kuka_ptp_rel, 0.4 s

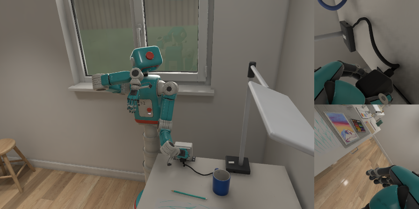R joints 120 14 -78 111 -98 102 -86, 299 29 375, 0 0 -100, 100 0 0, 63, tips 10 -8 81, 14 69 82, 3 70 83, -8 70 80, -19 69 68. L joints 24 -9 21 78 -62 -115 47, 235 247 54, -67 -11 -74, 8 -99 8, 28, tips 21 -9 81, 14 -49 83, 3 -46 82, -7 -28 37, -14 -28 34. Torso joints 369. Camera 1226 393 827, -88 -24 -41, -24 97 -6

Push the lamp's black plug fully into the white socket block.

R: PTP_REL {A1 0.04, A2 -0.01, A3 0.04, A4 0.11, A5 0.05, A6 0.05, A7 0.11}
L: PTP_REL {A1 -0.15, A2 0.04, A3 -0.19, A4 1.28, A5 -0.31, A6 -0.66, A7 -1.03}
L: GRIP(12.9)
L: SET_thumb({thumb_x 1.3, thumb_y 0.1, thumb_z 0.6})
